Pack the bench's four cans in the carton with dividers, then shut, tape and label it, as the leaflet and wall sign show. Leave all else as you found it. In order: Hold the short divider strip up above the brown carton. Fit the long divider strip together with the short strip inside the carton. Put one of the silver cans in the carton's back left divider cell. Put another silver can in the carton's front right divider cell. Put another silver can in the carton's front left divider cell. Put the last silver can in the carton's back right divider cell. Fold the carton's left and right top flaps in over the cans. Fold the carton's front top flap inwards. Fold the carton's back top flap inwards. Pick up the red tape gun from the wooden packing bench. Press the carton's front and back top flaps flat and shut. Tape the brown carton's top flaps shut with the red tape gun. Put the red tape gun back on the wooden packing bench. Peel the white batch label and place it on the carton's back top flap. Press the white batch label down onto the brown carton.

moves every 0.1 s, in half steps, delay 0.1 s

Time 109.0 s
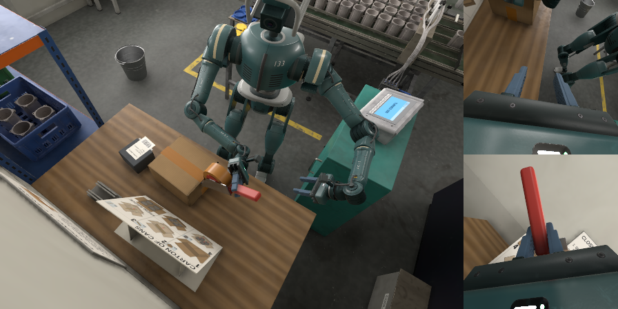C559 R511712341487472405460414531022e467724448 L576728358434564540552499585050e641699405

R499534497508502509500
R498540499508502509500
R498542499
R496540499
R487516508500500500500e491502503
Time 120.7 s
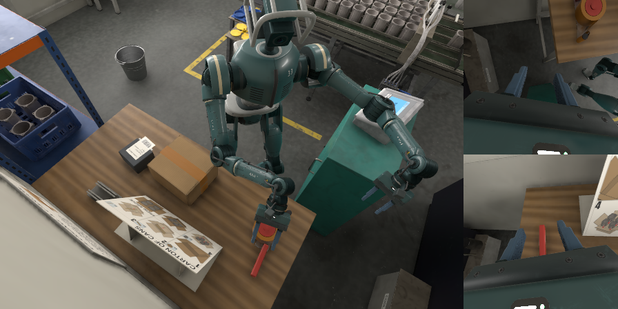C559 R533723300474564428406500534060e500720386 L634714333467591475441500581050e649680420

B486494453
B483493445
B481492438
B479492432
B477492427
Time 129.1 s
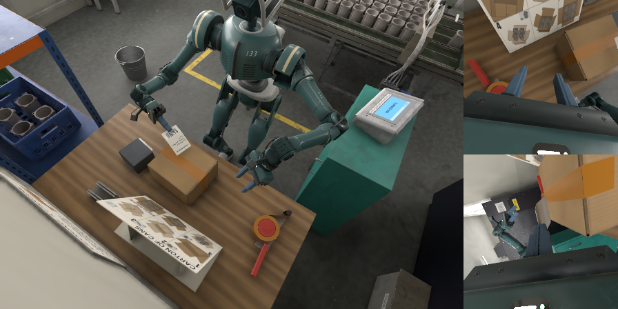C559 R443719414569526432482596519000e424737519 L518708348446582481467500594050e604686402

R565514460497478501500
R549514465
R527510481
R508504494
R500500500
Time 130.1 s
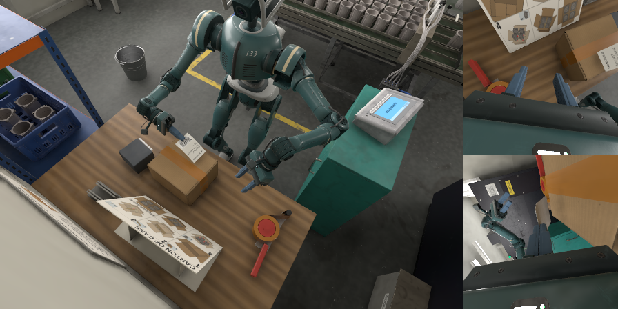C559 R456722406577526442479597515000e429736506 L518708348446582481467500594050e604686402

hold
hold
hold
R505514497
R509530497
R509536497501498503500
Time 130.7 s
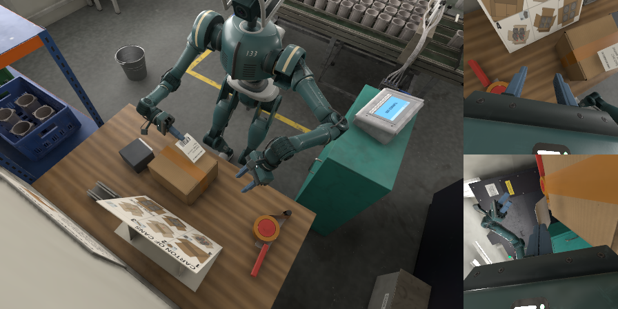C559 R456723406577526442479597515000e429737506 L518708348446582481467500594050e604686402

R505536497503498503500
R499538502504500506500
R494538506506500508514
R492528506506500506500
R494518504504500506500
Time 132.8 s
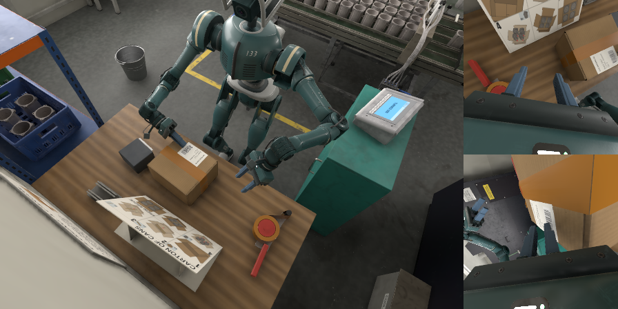C559 R458735405572545447464589527014e428735507 L518708348446582481467500594050e604686402

R563500455515500519500
R561506454513500517500
R558510456510500516500
R546512467507500511500
R527516481504500506500
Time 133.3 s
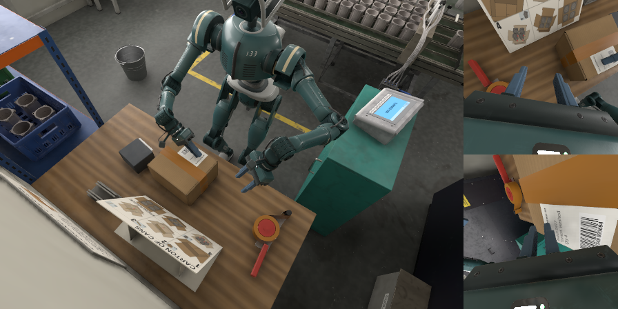C559 R475736393563562454450578537014e432728490 L518708348446582481467500594050e604686402

R511514493
R503508499
hold
hold
R489504509
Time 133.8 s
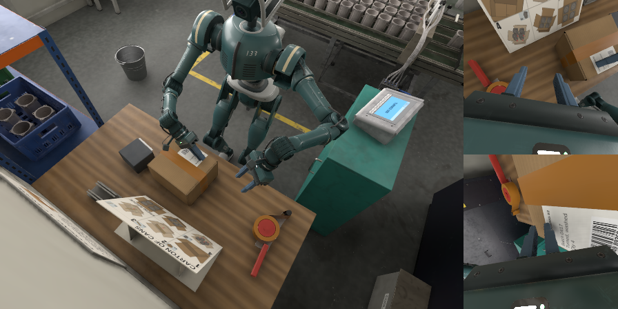C559 R477738391562564455449577538014e435727487 L518708348446582481467500594050e604686402

R475504519
R462504528
R457504530
R456504532
R456504532
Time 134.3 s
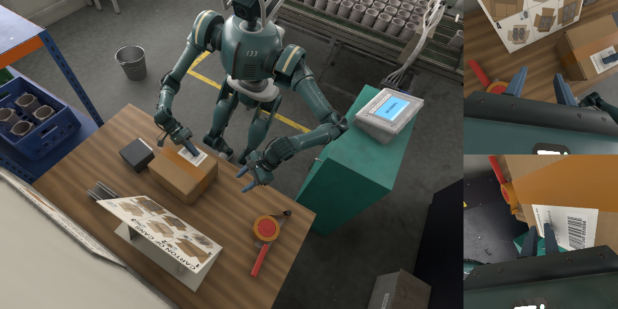C559 R469738397562563454449577538014e431729492 L518708348446582481467500594050e604686402

R456504532
R455506530
R459506529
R462506528
R474506517
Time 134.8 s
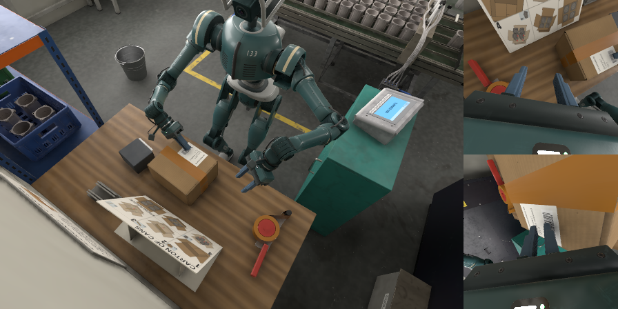C559 R459738405562563454449577538013e425729499 L518708348446582481467500594050e604686402

R487506508
hold
hold
R484484510
R473460519501500503540
R457442528501500503540
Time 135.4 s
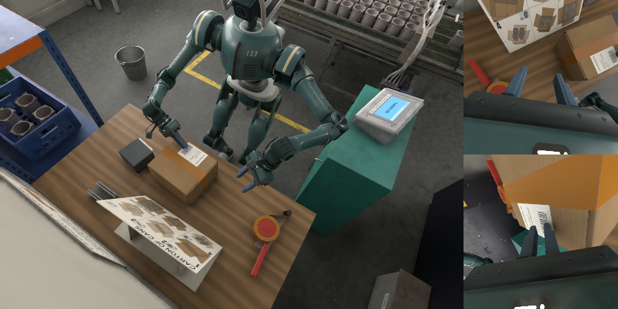C559 R456737407562564455449577538014e423729502 L518708348446582481467500594050e604686402

R445440541505500504540
R437436547504500506540
R432436550504500506540
R432438550504500506540
R437442547504500506540
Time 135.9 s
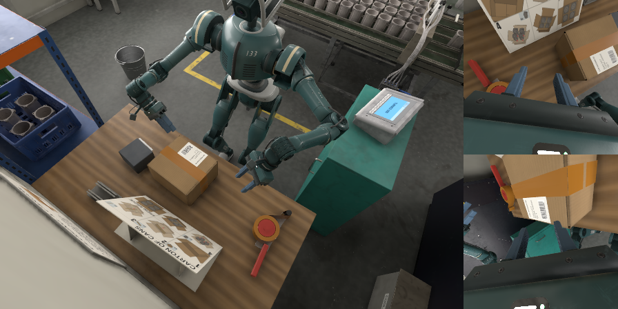C559 R441720418559568456446574540053e414720507 L518708348446582481467500594050e604686402

R450452537503498503540
R464466526502498501539
R481482513502500501500
hold
hold
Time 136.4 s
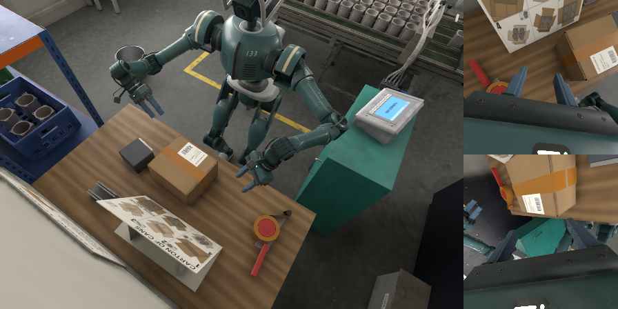C559 R429708427557570458444571542098e408713510 L518708348446582481467500594050e604686402

R500502500
hold
hold
hold
hold
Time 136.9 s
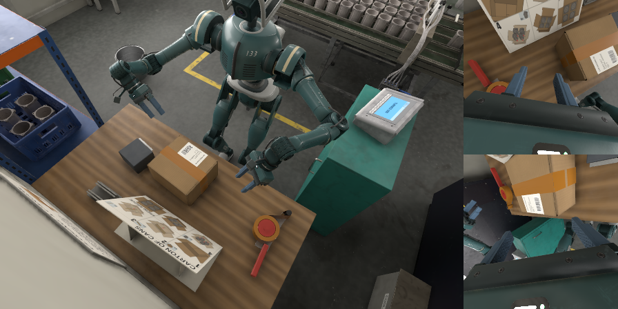C559 R429708427557570458444571542110e408713510 L518708348446582481467500594050e604686402

hold
hold
hold
hold
hold
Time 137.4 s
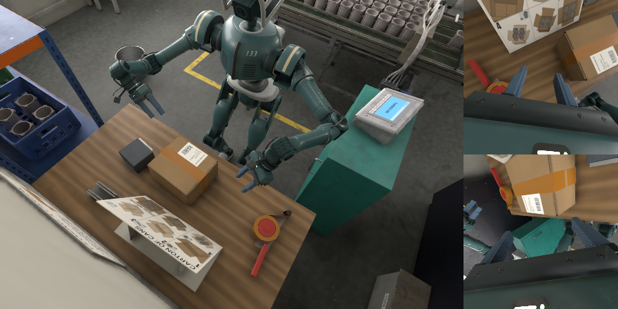C559 R429708427557570458444571542110e408713510 L518708348446582481467500594050e604686402

done
